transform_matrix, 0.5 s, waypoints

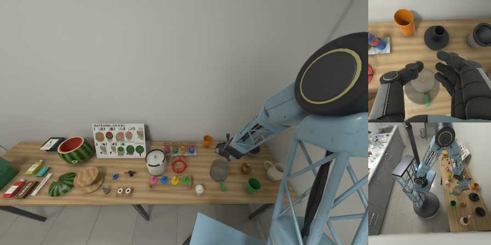R 605 162 200, 53 8 -85, 23 -97 6, 27, tips 0 -26 176, 30 24 178, 0 24 178, -30 24 178. Base. Head 22 41. Camera 18 235 932, 70 28 -66, 37 -93 0
matrix: 0.817 0.232 0.527 0.605 0.228 -0.971 0.075 0.162 0.529 0.059 -0.846 0.200; gripper: 0.027; thumb: 0.000 -0.026 0.176; index: 0.030 0.024 0.178; middle: 0.000 0.024 0.178; ring: -0.030 0.024 0.178
base: 0.000 0.000 0.000
head: 0.382 0.721

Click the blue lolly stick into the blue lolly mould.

matrix: 0.559 0.770 0.307 0.562 0.698 -0.637 0.328 0.283 0.448 0.030 -0.894 0.205; gripper: 0.028; thumb: 0.000 -0.027 0.176; index: 0.030 0.025 0.178; middle: 0.000 0.025 0.178
